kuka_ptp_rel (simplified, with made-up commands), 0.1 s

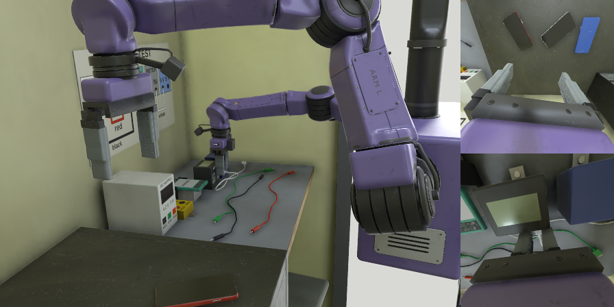R joints 98 29 68 44 78 97 -28, 673 -320 52, 3 1 -100, 18 -98 0, 22. L joints 165 -15 -42 91 54 -106 -8, 425 406 339, 0 0 -100, 0 100 0, 94. Torso joints 736. Base. Camera 24 838 512, 45 -85 -29, -89 -45 -5

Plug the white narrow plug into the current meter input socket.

R: PTP_REL {A1 1.81, A2 2.27, A3 -0.14, A4 3.93, A5 -0.52, A6 0.34, A7 2.20}
L: PTP_REL {A1 0.09, A2 -0.05, A3 -0.01, A4 0.10, A5 -0.02, A6 0.02, A7 -0.05}
SET_base({forward -0.2, left 0.0, turn_left -0.06})
